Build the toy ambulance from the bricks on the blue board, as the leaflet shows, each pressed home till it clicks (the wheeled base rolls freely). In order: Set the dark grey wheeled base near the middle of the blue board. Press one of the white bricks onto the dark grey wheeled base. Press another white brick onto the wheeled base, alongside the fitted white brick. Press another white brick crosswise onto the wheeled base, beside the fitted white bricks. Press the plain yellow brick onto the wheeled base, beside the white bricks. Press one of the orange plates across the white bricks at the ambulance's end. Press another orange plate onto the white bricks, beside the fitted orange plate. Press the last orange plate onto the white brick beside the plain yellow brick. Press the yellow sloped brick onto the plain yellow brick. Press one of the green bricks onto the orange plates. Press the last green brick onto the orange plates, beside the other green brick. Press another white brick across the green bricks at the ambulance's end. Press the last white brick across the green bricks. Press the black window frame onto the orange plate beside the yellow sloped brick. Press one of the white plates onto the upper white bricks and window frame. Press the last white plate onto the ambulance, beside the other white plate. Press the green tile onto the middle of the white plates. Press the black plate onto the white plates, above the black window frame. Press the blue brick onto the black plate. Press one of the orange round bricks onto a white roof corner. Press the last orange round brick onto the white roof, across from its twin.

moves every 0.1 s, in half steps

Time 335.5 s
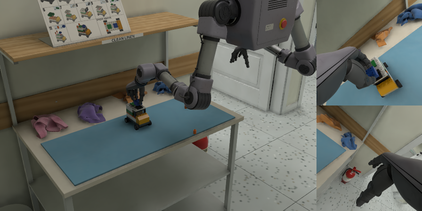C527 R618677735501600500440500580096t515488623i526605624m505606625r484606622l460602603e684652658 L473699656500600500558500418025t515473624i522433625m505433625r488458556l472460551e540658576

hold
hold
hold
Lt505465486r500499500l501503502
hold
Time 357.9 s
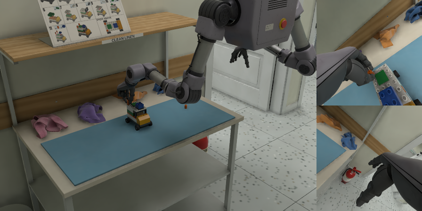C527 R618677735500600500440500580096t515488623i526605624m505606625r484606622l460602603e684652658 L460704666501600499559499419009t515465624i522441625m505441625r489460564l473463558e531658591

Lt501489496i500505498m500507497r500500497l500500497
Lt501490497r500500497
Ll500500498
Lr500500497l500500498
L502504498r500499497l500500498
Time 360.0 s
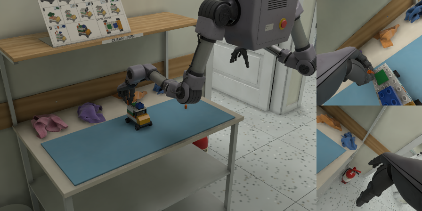C527 R618677735500600500440500580096t515488623i526605624m505606625r484606622l460602603e684652658 L460704666500600500558500419007t515464624i521442625m505441625r488457556l472460551e532658590

hold
L500502500t501493498i500503499m500505498
L500500500t500501500i500501500m500501500
Li500499500m500499500
hold
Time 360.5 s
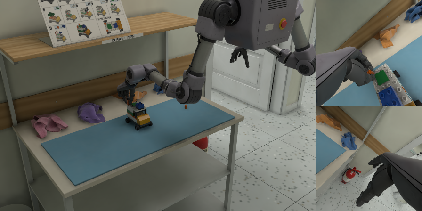C527 R618677735500600500440500580096t515488623i526605624m505606625r484606622l460602603e684652658 L460704667500600500558500419010t515466624i521442625m505441625r488457556l472460551e531658590

Lt500500499i500498500m500498500
Lt500501500
Lt500505500i501495500m500495500
Lt500507501i501494500m500493500r500502505l500501504
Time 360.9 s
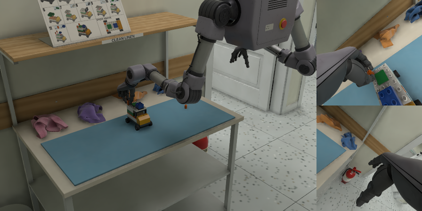C527 R618677735500600500440500580096t515488623i526605624m505606625r484606622l460602603e684652658 L460704666500600500558500419014t515468624i522439625m505438625r488457556l472460551e531658590

Lt500505500m500495500r500501505l501502505
Lt500503500i500497500r500500506l501502506
L500494500i500498500r500501506l500501505
L500478500t500505500i500495500m500496500
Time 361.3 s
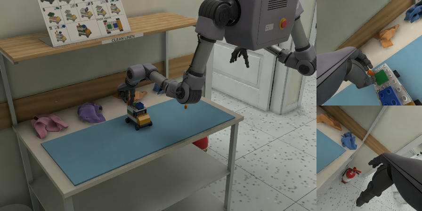C527 R618677735500600500440500580096t515488623i526605624m505606625r484606622l460602603e684652658 L460704666500600500558500419025t515473624i522434625m505433625r489459563l473463557e531658590

L506462501500504500500t500505500i501494500m500495500r500501503l500500502
L527452507500512500500
L551456511500522500500t500502500r500500501
L574470515500532500500
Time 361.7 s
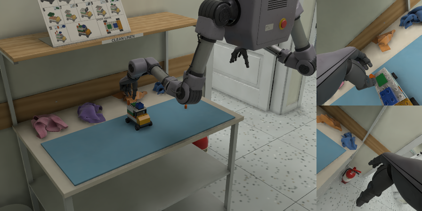C527 R618677735500600500440500580096t515488623i526605624m505606625r484606622l460602603e684652658 L465695668500600500552500414035t515477624i523428625m505428625r489460566l473463559e532658589

L584484517500536500500
L590492520500540500500
L586500517500538498500
L578504516500534498500
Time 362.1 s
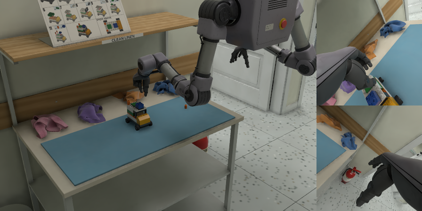C527 R618677735501600500440501580096t515488623i526605624m505606625r484606622l460602603e684652658 L483693671499600500528500404035t515478624i523428625m505428625r489460566l473463559e542661590

L563508513500528498500
L545510510500520500500
L527512507500514500500
L514508502
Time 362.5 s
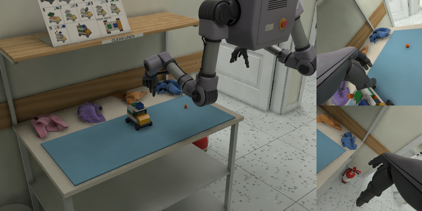C527 R618677735500600500440500580096t515488623i526605624m505606625r484606622l460602603e684652658 L493695673499600500512501401035t515478624i523428625m505428625r489460566l473463559e549662593

hold
hold
hold
B500495500
B500484500
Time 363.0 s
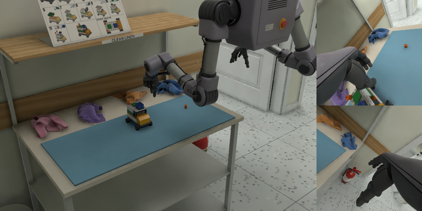C527 R618677735500600500440500580096t515488623i526605624m505606625r484606622l460602603e685652658 L493695673499600500512500401035t515478624i523428625m505428625r489460566l473463559e550662593

B500469500
B499455499
B499444499
B499439499
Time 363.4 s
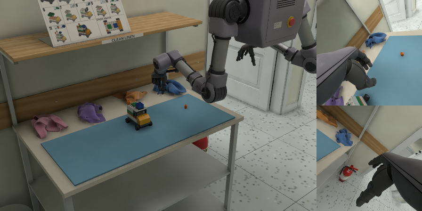C527 R632677745501600500440500580096t515488623i526605624m505606625r484606622l460602603e698652667 L507695683499600500511500401035t515478624i523428625m505428625r489460566l473463559e563662603

B500437499
B500438499
B500446500
B499457500
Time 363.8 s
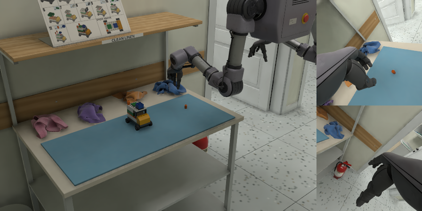C527 R652677760501600500440500580096t515488623i526605624m505606625r484606622l460602603e718652682 L527695699499600500511500401035t515478624i523428625m505428625r489460566l473463559e583662618

B499470500
B500485499
hold
hold
